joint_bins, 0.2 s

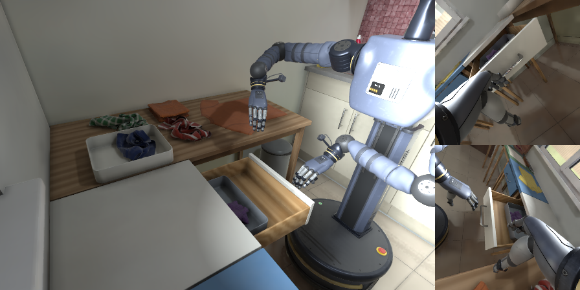R joints 54 82 -62 118 98 -51 -28, 434 -290 234, 0 0 -100, 54 84 0, 95, tips 15 -8 124, 21 102 126, 4 102 126, -13 102 122, -28 101 104. L joints 34 13 -99 108 -18 -91 91, 344 -66 35, 21 -3 -98, -96 16 -22, 85, tips 15 3 124, 21 -97 125, 4 -96 125, -13 -97 122, -27 -94 107. Torso joints 669. Base. Camera 1062 401 677, -44 -73 -52, -86 51 2

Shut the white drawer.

128 128 128 128 128 128 128 251 128 128 128 128 128 128 128 128 128 128 128 128 128 128 128 125 117 129 107 122 134 136 225 128 128 128 128 128 128 128 128 128 128 128 128 128 128 128 128 128 128 128
